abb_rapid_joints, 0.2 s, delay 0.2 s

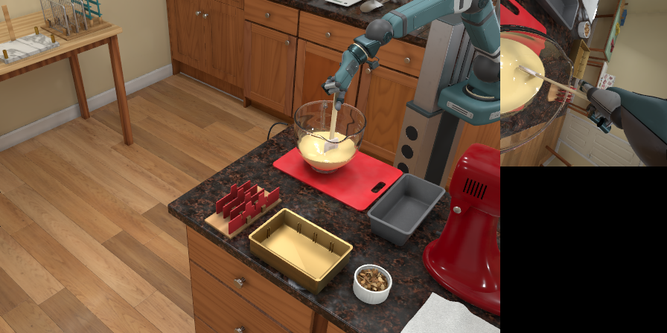R joints 95 30 74 22 -74, -28 -726 1196, -62 -50 -60, 71 -68 -17, 0, tips 66 95 80, 23 45 58, 5 45 53. Torso joints 642. Base. Camera 968 -1634 1915, -66 45 -60, 55 83 1
MoveAbsJ [94.7,29.9,73.9,22.0,-73.9], vmax, fine, tool0;
g_MoveTo 0.0;
Set_thumb [66.0,94.7,79.5];
Set_index [22.8,45.4,57.7];
Set_middle [4.9,44.9,53.3];
Set_torso [641.5];
Set_base [0.0,0.0,0.0];

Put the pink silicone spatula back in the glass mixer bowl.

MoveAbsJ [97.4,28.6,69.7,26.3,-80.6], vmax, fine, tool0;
Set_thumb [64.5,95.4,79.8];
Set_index [23.1,46.4,56.7];
Set_middle [4.9,46.4,52.8];
Set_base [-0.1,0.0,0.0];
